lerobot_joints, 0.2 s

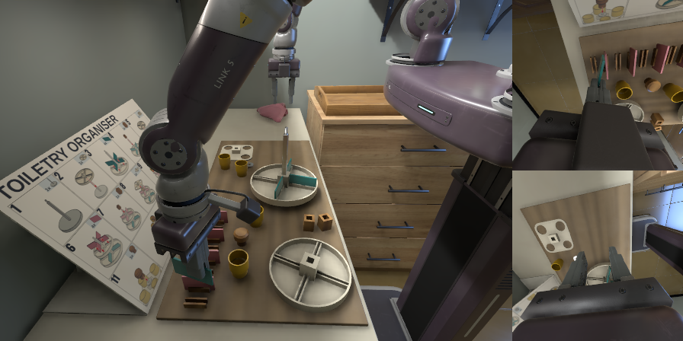R joints 20 41 -8 126 0 21 -110, 389 -306 209, 0 0 -100, -100 0 0, 42. L joints 9 63 10 72 0 34 -27, 549 266 102, 2 0 -100, -31 -95 -1, 3. Torso joints 868. Base. Camera 437 529 449, 5 -85 -52, -100 -4 -2
{"right_j1.pos": 19.9, "right_j2.pos": 41.1, "right_j3.pos": -8.0, "right_j4.pos": 126.4, "right_j5.pos": 0.3, "right_j6.pos": 20.5, "right_j7.pos": -110.2, "right_grip.pos": 44, "left_j1.pos": 8.9, "left_j2.pos": 62.8, "left_j3.pos": 10.1, "left_j4.pos": 71.6, "left_j5.pos": 0.0, "left_j6.pos": 34.4, "left_j7.pos": -27.1, "left_grip.pos": 3, "t1.pos": 867.8, "forward.pos": 0.0, "left.pos": 0.0, "turn_left.pos": 0.0}

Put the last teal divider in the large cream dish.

{"right_j1.pos": 19.9, "right_j2.pos": 41.1, "right_j3.pos": -8.0, "right_j4.pos": 126.4, "right_j5.pos": 0.3, "right_j6.pos": 20.5, "right_j7.pos": -110.2, "right_grip.pos": 44, "left_j1.pos": 6.1, "left_j2.pos": 57.5, "left_j3.pos": 10.7, "left_j4.pos": 75.6, "left_j5.pos": 0.1, "left_j6.pos": 35.8, "left_j7.pos": -45.4, "left_grip.pos": 0, "t1.pos": 867.6, "forward.pos": 0.1, "left.pos": 0.1, "turn_left.pos": 0.0}
